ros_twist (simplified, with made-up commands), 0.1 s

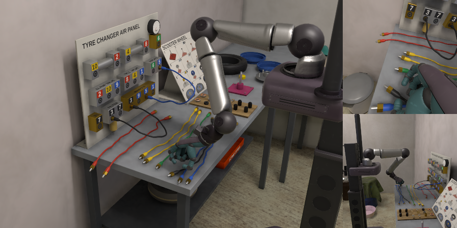R 366 299 832, 9 39 -92, 98 -22 0, 16, tips 17 28 106, 16 74 108, 7 44 74, -10 40 66, -21 39 60. Base. Camera -173 1310 1616, 44 -78 -45, -87 -50 1

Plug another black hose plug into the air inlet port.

twist: {linear: {x: 0.033, y: -0.006, z: 0.001}, angular: {x: 0.04, y: -0.07, z: -0.32}}
gripper: {position: 0.011}
thumb: {thumb_x: 0.010, thumb_y: 0.049, thumb_z: -0.020}
index: {index_x: 0.004, index_y: -0.018, index_z: -0.021}
middle: {middle_x: 0.000, middle_y: 0.000, middle_z: -0.021}
ring: {ring_x: 0.001, ring_y: -0.003, ring_z: -0.019}
little: {little_x: -0.003, little_y: 0.000, little_z: -0.011}
cmd_vel: {linear: {x: 0.000, y: 0.000}, angular: {z: 0.00}}
